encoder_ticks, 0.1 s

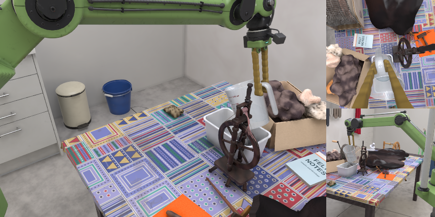R joints -38 53 98 -15 87 78, 847 552 1068, 18 -17 -97, -63 -77 2, 18. Torso joints 266. Camera 694 -264 1494, -17 83 -53, 98 18 -2
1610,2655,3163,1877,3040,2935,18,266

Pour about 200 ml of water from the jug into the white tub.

1623,2662,3165,1805,3022,2940,0,266
